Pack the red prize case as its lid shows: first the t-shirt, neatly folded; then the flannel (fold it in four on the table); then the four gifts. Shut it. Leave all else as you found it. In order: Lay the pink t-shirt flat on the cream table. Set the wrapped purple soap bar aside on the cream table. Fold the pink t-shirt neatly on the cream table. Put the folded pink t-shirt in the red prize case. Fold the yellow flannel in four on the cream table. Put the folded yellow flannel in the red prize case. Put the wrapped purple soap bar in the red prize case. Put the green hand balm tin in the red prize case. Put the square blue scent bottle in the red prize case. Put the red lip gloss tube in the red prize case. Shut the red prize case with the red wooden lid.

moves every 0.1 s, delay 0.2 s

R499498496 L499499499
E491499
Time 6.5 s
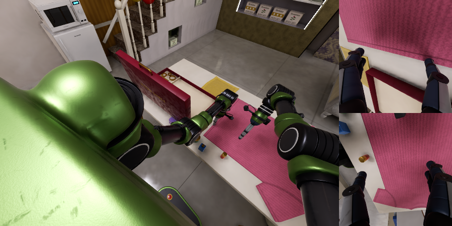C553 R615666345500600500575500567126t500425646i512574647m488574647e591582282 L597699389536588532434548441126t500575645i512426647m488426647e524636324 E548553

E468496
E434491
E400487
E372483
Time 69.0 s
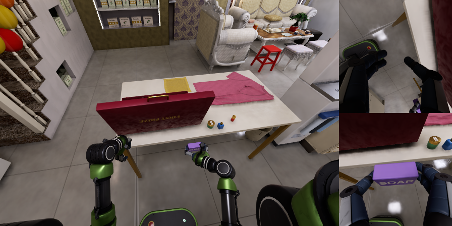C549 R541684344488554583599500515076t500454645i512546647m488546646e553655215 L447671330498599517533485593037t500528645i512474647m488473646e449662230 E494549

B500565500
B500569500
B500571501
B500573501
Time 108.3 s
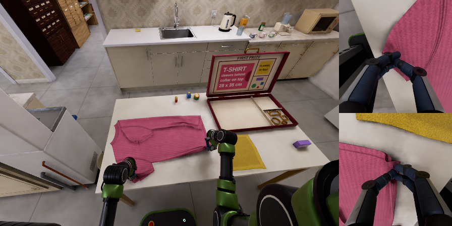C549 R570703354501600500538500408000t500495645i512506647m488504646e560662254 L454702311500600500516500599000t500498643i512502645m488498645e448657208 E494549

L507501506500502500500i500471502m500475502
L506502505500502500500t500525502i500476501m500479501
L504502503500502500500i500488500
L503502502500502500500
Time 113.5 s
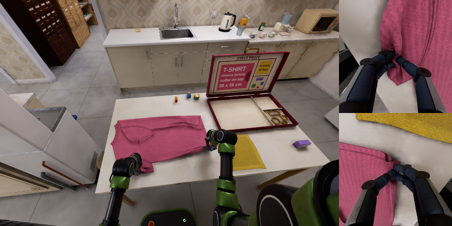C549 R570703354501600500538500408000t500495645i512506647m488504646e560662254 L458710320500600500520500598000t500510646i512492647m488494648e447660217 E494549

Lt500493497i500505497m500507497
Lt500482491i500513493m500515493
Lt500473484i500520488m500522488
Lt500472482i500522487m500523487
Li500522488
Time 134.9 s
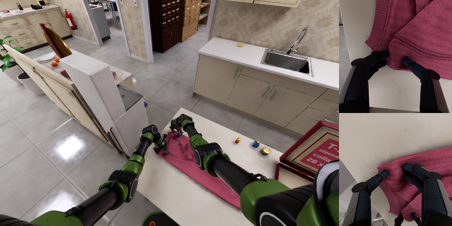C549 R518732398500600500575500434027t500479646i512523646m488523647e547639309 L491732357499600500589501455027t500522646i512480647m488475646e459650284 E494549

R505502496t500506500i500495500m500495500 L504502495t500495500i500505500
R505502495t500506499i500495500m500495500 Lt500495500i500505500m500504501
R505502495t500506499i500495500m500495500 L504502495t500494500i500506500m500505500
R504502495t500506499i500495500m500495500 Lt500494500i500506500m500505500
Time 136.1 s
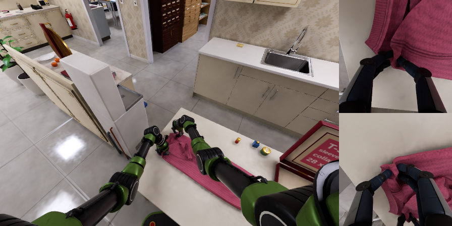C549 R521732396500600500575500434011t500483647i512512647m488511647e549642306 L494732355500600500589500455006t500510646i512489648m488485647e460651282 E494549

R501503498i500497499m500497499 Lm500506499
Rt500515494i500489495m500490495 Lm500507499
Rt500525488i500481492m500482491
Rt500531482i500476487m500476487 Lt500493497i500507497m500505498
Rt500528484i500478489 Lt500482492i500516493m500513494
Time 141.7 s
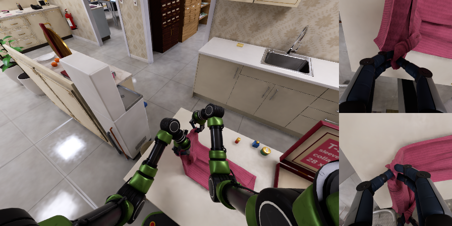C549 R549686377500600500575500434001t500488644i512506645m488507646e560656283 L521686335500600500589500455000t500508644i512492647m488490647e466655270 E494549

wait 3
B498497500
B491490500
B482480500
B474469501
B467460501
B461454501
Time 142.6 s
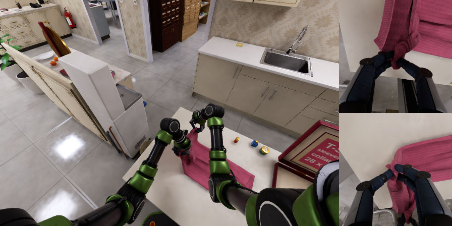C549 R550686376500600499575499434001t500488644i512506645m488507646e562656280 L522686334500600499589499455000t500508644i512492647m488490647e468655268 E494549

B457451500
B457449501
B458450501
B461453501
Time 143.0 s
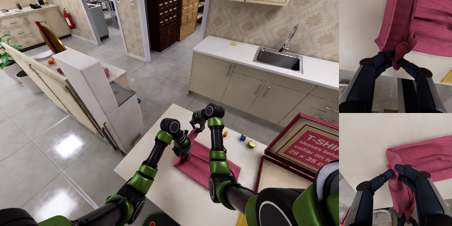C549 R549686377500600500575500434001t500488644i512506645m488507646e560656282 L521686335500600500589500455000t500508644i512492647m488490647e466655270 E494549

B465459500
B472467500
B479476500
R497499500 B488486500
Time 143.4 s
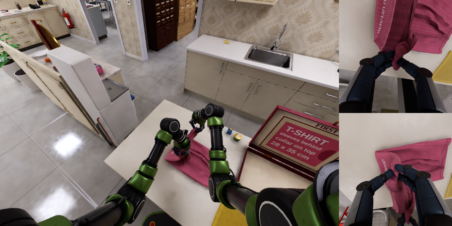C549 R549686377500600500575500434001t500488644i512506645m488507646e559656283 L521686336500600500589500455000t500508644i512492647m488490647e465655271 E494549

hold
hold
hold
hold
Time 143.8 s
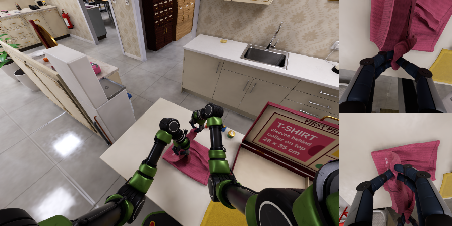C549 R548686378500600500575500434001t500488644i512506645m488507646e558656284 L520686336499600500589500455000t500508644i512492647m488490647e464655271 E494549

hold
hold
hold
hold
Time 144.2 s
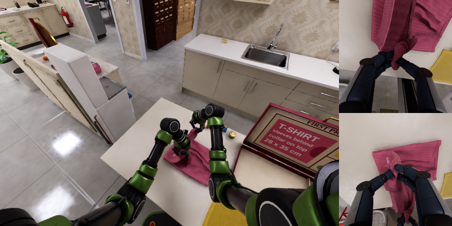C549 R550686377500600500575500434001t500488644i512506645m488507646e561656282 L522686335500600500589500455000t500508644i512492647m488490647e467655269 E494549

hold
hold
hold
R500499498
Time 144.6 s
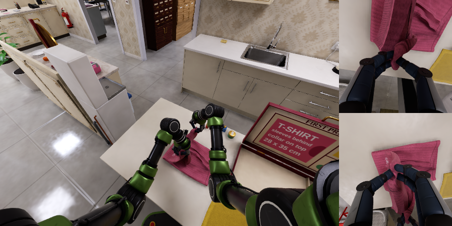C549 R549686377500600500575500434001t500488644i512506645m488507646e560656283 L521686335500600500589500455000t500508644i512492647m488490647e466655270 E494549

R503502496 L503502496
R507507494 L507507494
R511511493 L510512492
R513515492 L513515491
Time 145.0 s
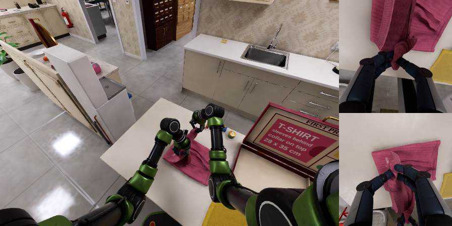C549 R549686377500600500575500434001t500488644i512506645m488507646e560656282 L521686335500600500589500455000t500508644i512492647m488490647e466655270 E494549

R515517491 L514517490
R515518490 L514518490
R515518490 L514519490
R515519490 L513519490
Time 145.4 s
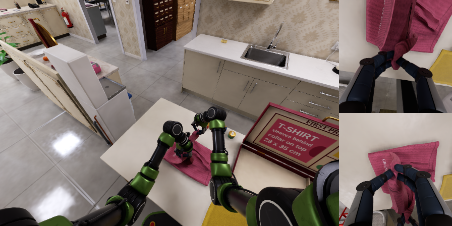C549 R554691374500600500575500434001t500488644i512506645m488507646e561657279 L526691333500600500589500455000t500508644i512492647m488490647e467655268 E494549

R514519490 L513520490
R513520491 L513520490
R513520490 L513521490
R513521490 L513521490
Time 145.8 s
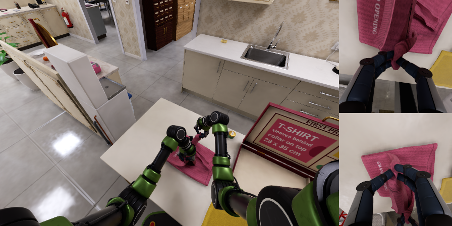C549 R558696372500600500575500434001t500488644i512506645m488507646e562658276 L529696331499600500589500455000t500508644i512492647m488490647e468656267 E494549

R513521490 L512522490
R513522491 L512522490
R512523491 L512523490500501499500
R511524491 L511523490
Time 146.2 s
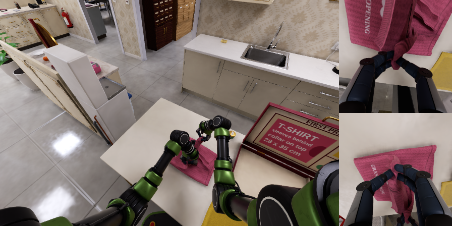C549 R562703370500600500575500434001t500488644i512506645m488507646e562659273 L533703328500600500589500455000t500508644i512492647m488490647e468656266 E494549

R511524491 L511524491
R511525491 L511525490
R511525491 L511526490
R511526490 L511526491
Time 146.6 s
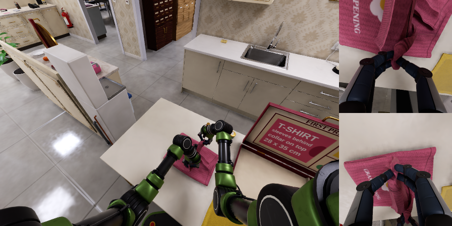C549 R566710367500600500575500434001t500488644i512506645m488507646e563659271 L537710325500600500589500455000t500508644i512492647m488490647e469656265 E494549

R511526491 L511527491
R511527491 L511527491
R509523493 L509523492
R506515495 L505515495
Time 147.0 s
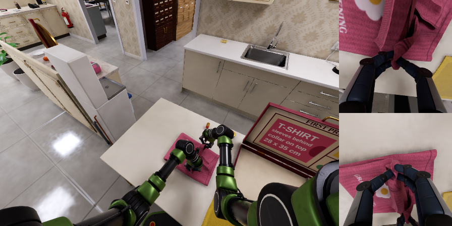C549 R569718365500600500575500434001t500488644i512506645m488507646e563660269 L541718323500600500589500455000t500508644i512492647m488490647e470656264 E494549

hold
hold
hold
L499500498
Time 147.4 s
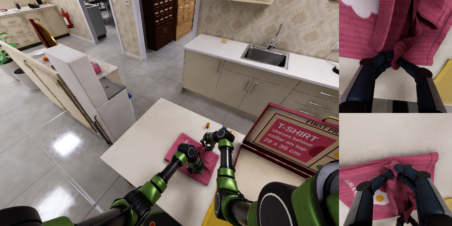C549 R571724363500600500575500434001t500488644i512506645m488507646e563660268 L543724322500600500589500455000t500508644i512492647m488490647e471655265 E494549

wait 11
R500500499500501499500 L499500499
R500501499t500519490i500487493m500485492 L500501499t500481489i500517491m500516491
R500501498t500503497i500504499m500502498 L500501498500500499500t500500497i500500497m500500497
R501502498500500499500t500488501i500518501m500516500 L501502498t500516501i500485500m500487500
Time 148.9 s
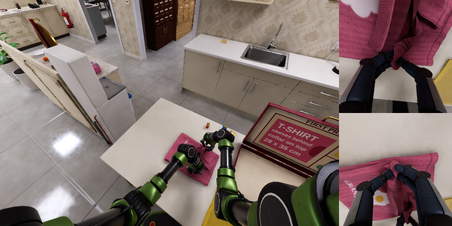C549 R572724363500600500575500434001t500488644i512506645m488507646e563660268 L543724321500600500589500455000t500508644i512492647m488490647e472655265 E494549

Rt500484502i500520501m500519501 L501502497t500520502i500481501m500484501
R502502497499500499500t500482503i500519501m500519501 L502502497499500499500t500521502i500480501m500483501
R502502497499500499500t500489501i500510500m500510500 L502502497t500510501m500492500
R502503496t500497500i500503500m500503500 L503502497499500499500t500502500i500496500
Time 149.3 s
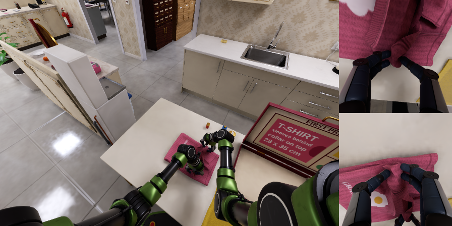C549 R572725363501600500575499434027t500477645i512522646m488521646e563660268 L544725321501600500589499455027t500523645i512479646m488478646e472655265 E494549

R503503496499500499500t500501500i500499500m500499500 L503503497i500501500
R504503496 L504503496500500499500
R505503495499500499500 L505503495500500498500
R506503495 L505503495
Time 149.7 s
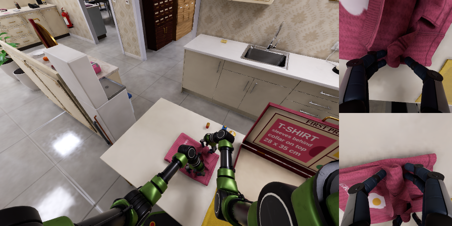C549 R573726362502600499575498434039t500471646i512527646m488527646e563660268 L545726320502600499589498455038t500528645i512472646m488473646e472655265 E494549

R506503494500500498500 L506503494499500498500
R507502493 L507502494
R508501493500500498500 L509501493
R509501492499500499500 L509501492i500501500
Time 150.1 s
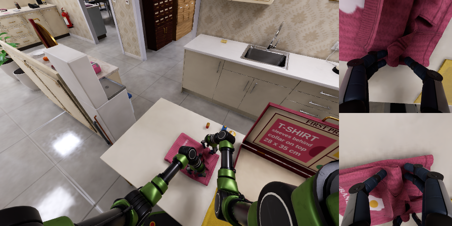C549 R575727361503600498575496434038t500472646i512527646m488527646e564660268 L547727319503600498589496455038t500528645i512473646m488473646e472655265 E494549

R510501491499500499500 L511501491499500499500i500501501
R511501491499500499500 L511501491
R512500491 L511500491
R512499491499500499500 L511499491499500498500
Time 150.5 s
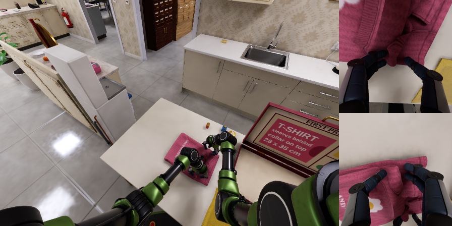C549 R578728359504600497575495434038t500472646i512527646m488527646e564660266 L550728317504600497589495455038t500528645i512473647m488473646e474655265 E494549

R511499491499500498500t500501499 L511499491
R511499491 L511499491
R511499491499500498500 L511499491499500498500
R511499491 L511499491
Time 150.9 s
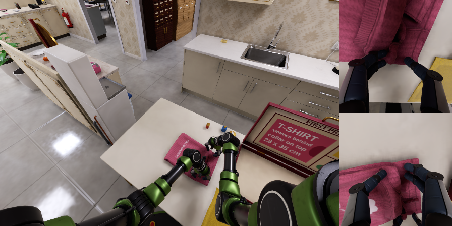C549 R582728356505600496575494434038t500472645i512527646m488527646e564661265 L553728314505600496589494455037t500528645i512474647m488473646e475654265 E494549

R511499491499500499500 L511499491
R510499491499500498500 L511499491499500498500i500501499
R511499491 L511499491
R511499491499500498500t500500501 L511499492
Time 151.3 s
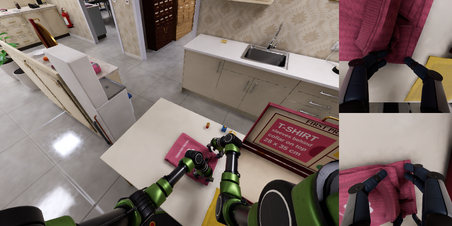C549 R585728354506600496575492434037t500473645i512527646m488527646e564661264 L557727312507600495589492455037t500528645i512474647m488473646e476654264 E494549

R511499491 L511499492499500499500
R510498491499500499500 L511499491499500498500i500499500
R510499491499500499500 L511499491
R511499491499500498500 L510499491499500498500
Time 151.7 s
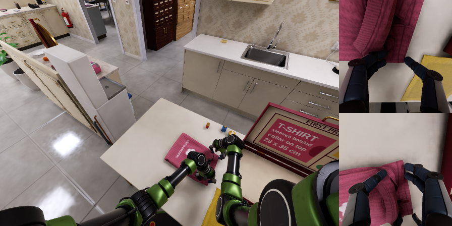C549 R589728351508600495575490434038t500472646i512527646m488527646e564661263 L560727310508600495589490455037t500528645i512475646m488473646e477654264 E494549

R511499492 L510499492
R511498492499500498500 L510499492
R511498492 L511499491499500498500
R511499491499500498500 L511499491
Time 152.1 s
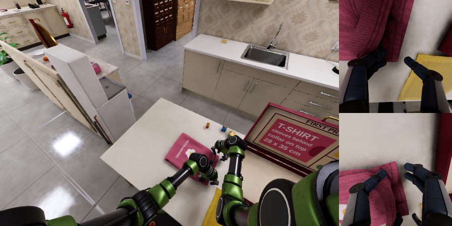C549 R592728349510599494575489434037t500473646i512527646m488527646e564661262 L564727308510599494589489455037t500528645i512474646m488473646e479653264 E494549

R510499491 L511499491499500498500
R510499491499500498500 L510499492
L507499493
hold
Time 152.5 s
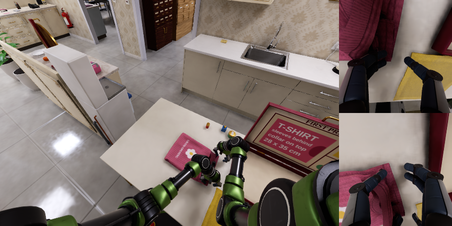C549 R595727347511599493574487434037t500473646i512527646m488527646e564661262 L567727305511599493588487455037t500528645i512474646m488473646e480653264 E494549

R501499498
hold
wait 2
R503496497 L503499497
R506494495 L507499494
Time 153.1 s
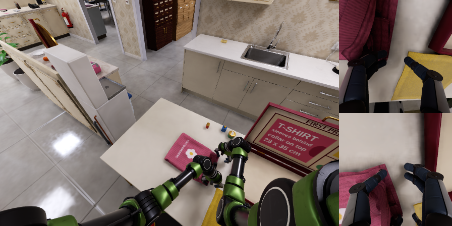C549 R597727346512599492574486434037t500473646i512527646m488527646e565661261 L569727304511599492588486455037t500528645i512474646m488473646e481652264 E494549

R509491493 L511499492
R509490492 L512498491
R509490492 L511498491
R508490492 L510498491
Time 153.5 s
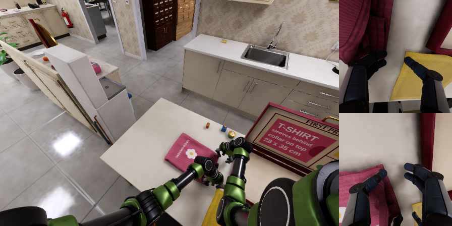C549 R599726344512599492574486434037t500473646i512527646m488527646e565661261 L571727303511599492588486455037t500528645i512474646m488473646e482652264 E494549

R508489493 L509498491
R508489493 L509497492
R507488494 L509495493
R506488494t500500499 L509493493
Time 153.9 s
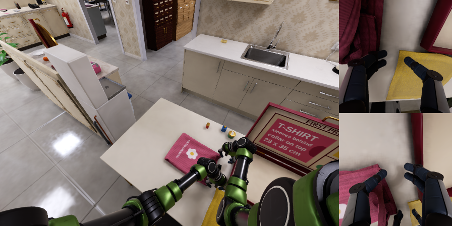C549 R602723342512599492574486434037t500472646i512527646m488527646e565661260 L574727300511599492588486455037t500528645i512474646m488473646e484651264 E494549

R506488495 L508490493
R505488495 L507488493
R505487495 L506486494
R504487496 L506486495
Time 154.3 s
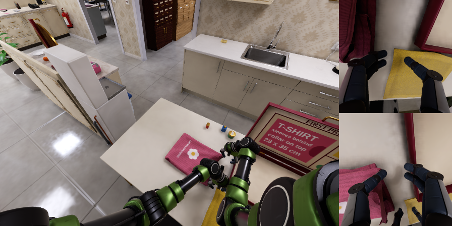C549 R604720341512599492574486434038t500472645i512527646m488527646e565661260 L577725298511599492588486455037t500528645i512474646m488473646e486651263 E494549

R503490496 L504489496
hold
Rt500501500
hold
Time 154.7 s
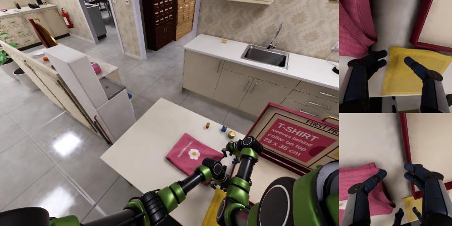C549 R605716340512599492574486434038t500472645i512527646m488527646e565661260 L579721297511599492588486455037t500528645i512474646m488473646e486651263 E494549

hold
hold
hold
hold
hold
Rt500501501
hold
hold
hold
hold
hold
Rt500501499
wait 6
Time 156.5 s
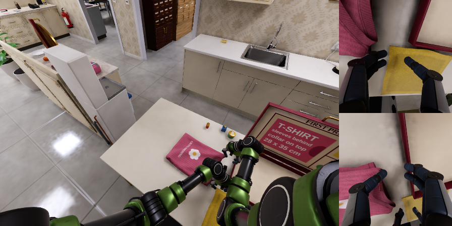C549 R605716340512599492574486434038t500472645i512527646m488527646e565661260 L579721297512599492588486455037t500528645i512474646m488473646e486651263 E494549

hold
hold
hold
hold
hold
hold
hold
hold
hold
Rt500499500
Rt500499500
hold
Rt500501500
hold
hold
hold
hold
hold
hold
hold
hold
Rt500501500
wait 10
Rt500501499
hold
hold
hold
hold
Rt500497500i500503500m500503500
Rt500487500i500512500m500512500
Rt500476500i500520500m500520500
Rt500466498i500525500m500526500
Rt500471500i500528500m500528500
Rt500480500i500522500m500522500
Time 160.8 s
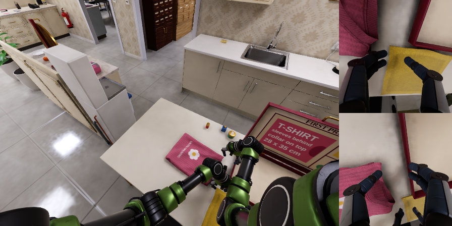C549 R605716340512599492574486434066t500457645i512540647m488540647e565661260 L579721297512599492588486455037t500528645i512474646m488473646e486651263 E494549

Ri500515500m500515500
hold
hold
hold
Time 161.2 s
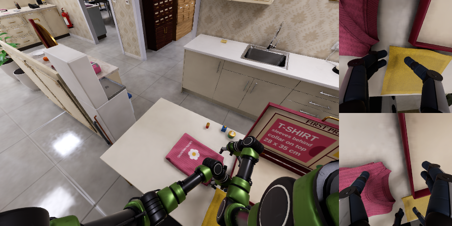C549 R605716340512599492574486434117t500432645i512566647m488566647e565661260 L579721297512599492588486455037t500528645i512474646m488473646e486651263 E494549

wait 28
R492499503502499502500t500508500i500494499m500494499 L491496505502501503500t500507500i500492500m500493500
R484499508503498505500t500513500i500489499m500489499 L483493510504502505500t500516500i500484500m500485500
R478499511504497507500t500512500i500489499m500489499 L476491515506503508500i500484500m500485500
R476500512505497508500t500512500i500488500m500488500 L474492516507503509500
R478500511505497508500t500512500i500487500m500487500 L475493516507503510500i500495500m500495500
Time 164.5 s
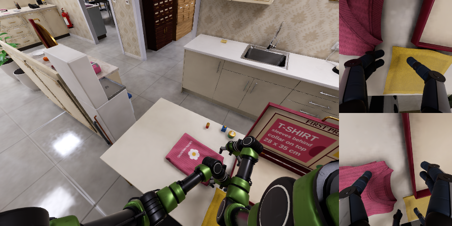C549 R602716342508599494576490435099t500442645i512557646m488558646e565661260 L576719300508600495588491453061t500540645i512462646m488462646e485651263 E494549

R479500510506497508500t500503500i500498500m500498500 L477495515507503510500
R481500509506496508500t500509500i500493500m500493500 L480496513507503511500
R483500508505497507500t500503500i500496500m500496500 L482498511506503510500
R485502507504497505500t500505500 L484499510505503508500
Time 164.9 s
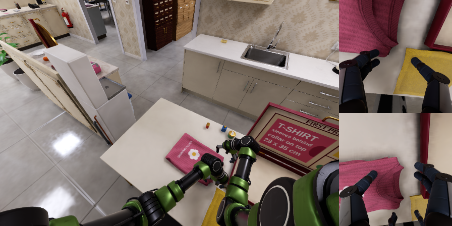C549 R596717345500600500578500438082t500451645i512549646m488550646e565661260 L569718304497600502587503450069t500544645i512457646m488457646e484652263 E494549

R486503506t500505500i500496500m500496500 L485501508
R487505506501499502500t500516499i500489500m500489500 L486503508
R488507505t500504500i500496500m500496500 L487505507
R489508504t500497500i500501500m500501500 L489508506
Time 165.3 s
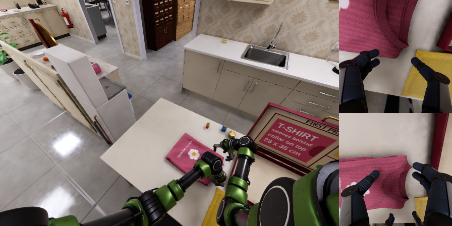C549 R592717348496600503580505440071t500457645i512544646m488544646e565661260 L564718307491599506585511449069t500544645i512457646m488457646e484651263 E494549

R490510503i500504500m500504500 L490510505
R491512503 L492513504
R493513502 L494514503
R496514501t500499500 L496515501
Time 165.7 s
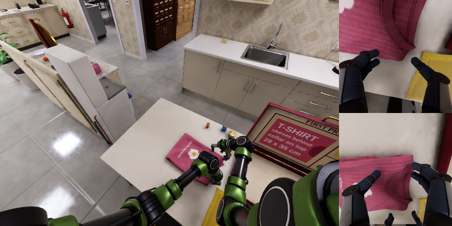C549 R589720349495600503580505440068t500457645i512542646m488542646e564661261 L561720309491599506585511448069t500544645i512457646m488457646e483652264 E494549

R497514500 L497515501
R499514499 L498515500
R499514499 L499515499
R499512499 L499513499
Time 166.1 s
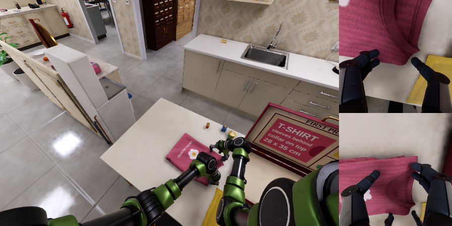C549 R587725350495600503580505440069t500456645i512542646m488543646e564661261 L560725310490599506585512448069t500544645i512457646m488457646e483652264 E494549

R499511499 L500511499
R499509499 L499509499
R499508499 L499508499
R499507499 L499507499
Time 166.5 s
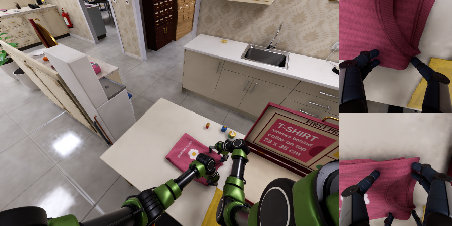C549 R587729350495600503579506440069t500456645i512542646m488543646e565661261 L560729310490599507585512448069t500544645i512457646m488457646e483651265 E494549

R500506499 L499506499
R499505499 L499505499
L499504499
R499502499
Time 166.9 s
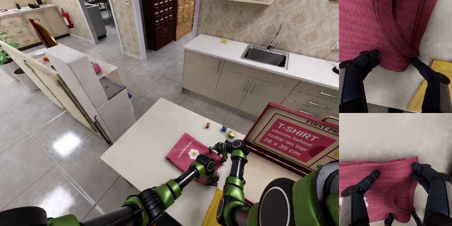C549 R587731350495600503580506440069t500456645i512542646m488543646e565661262 L560732310490599506585512448069t500543645i512457646m488457646e484651265 E494549

Rt500499500
Lt500502500
Ri500501500 Lt500502501
hold
Ri500502501
Rt500504500i500496501m500496500 Lt500496500i500504500m500504500
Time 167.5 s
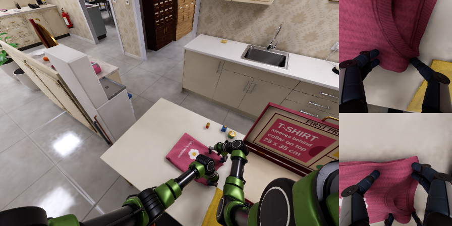C549 R588731350495600503580506440070t500456645i512542646m488543646e565661262 L561732311491599506585511448069t500543645i512457646m488457646e484651266 E494549

R498501500t500505500i500495500m500495500 L498503500t500495500i500505500m500505500
Rt500505500i500495500m500495500 L497503501
R496501501501500501500t500505500i500495500m500495500 L496502501501499502500t500495500i500505500m500505500
R496501501t500505500i500495500m500495500 L494502502502499502500t500495500i500505500m500505500
R495501501t500505500i500495500m500495500 L494502502t500495500i500505500m500505500
